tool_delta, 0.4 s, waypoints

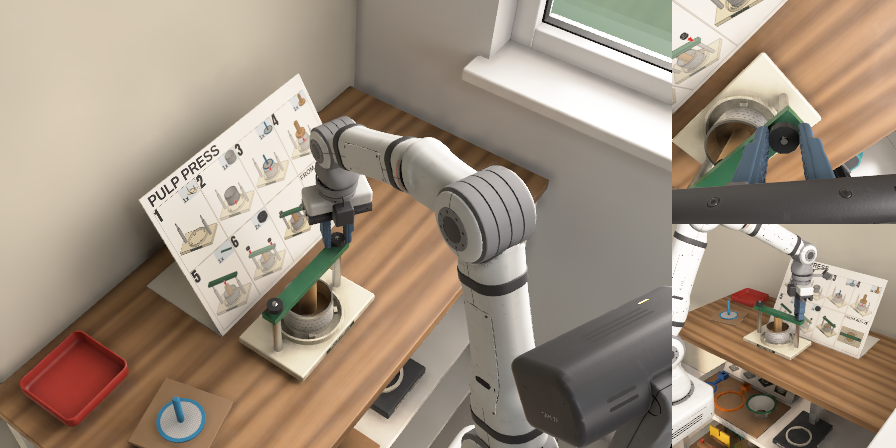R 10 1110 969, 1 100 0, 95 -1 31, 27. Base. Camera 2061, 1 74 67, 100 -1 0

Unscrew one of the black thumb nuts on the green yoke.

R500500495500500500515 B500500500
